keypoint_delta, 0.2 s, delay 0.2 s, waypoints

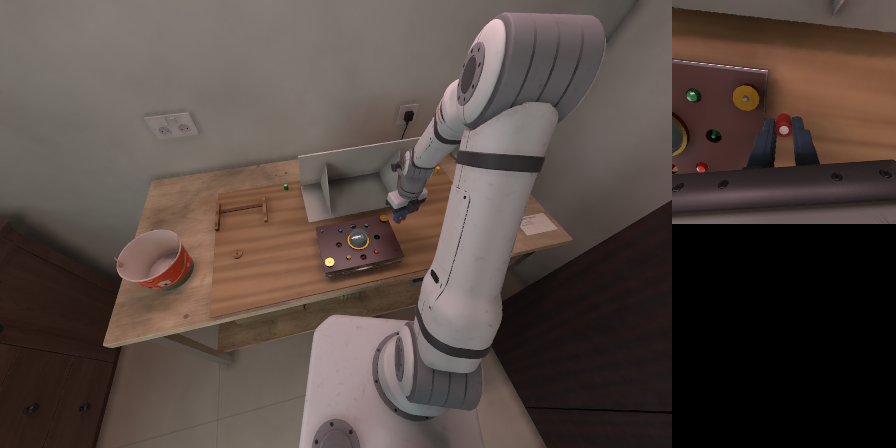R 209 636 488, 0 100 1, 91 0 42, 16. Base. Head 5 54. Camera 1543, 0 81 59, 100 0 0

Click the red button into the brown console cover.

R435471427515499505487499492 B500500500 E500500
